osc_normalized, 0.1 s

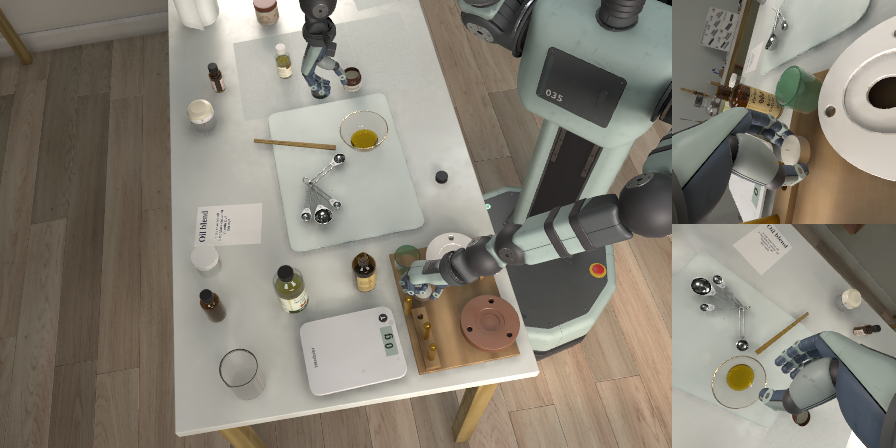R 300 -438 210, -28 49 -83, 50 -66 -56, 32, tips 13 17 104, 18 61 106, 3 61 105, -10 62 102. L 507 -59 34, 19 6 -98, -29 96 0, 30, tips 13 -18 104, 20 -62 105, 5 -60 105, -8 -35 51. Base. Camera 977 201 1196, -36 -37 -86, -63 78 -7

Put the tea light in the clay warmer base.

[0.000, 0.000, 0.000, 0.000, 0.000, 0.000, 0.20, 0.000, 0.000, 0.000, 0.000, 0.000, 0.000, 0.000, 0.000, 0.000, 0.000, 0.000, 0.000, -0.005, 0.014, 0.104, 0.000, 0.001, 0.014, 0.62, 0.000, 0.000, 0.000, 0.000, 0.000, 0.000, 0.000, 0.000, 0.000, 0.000, 0.000, 0.000, 0.000, 0.000, 0.000]
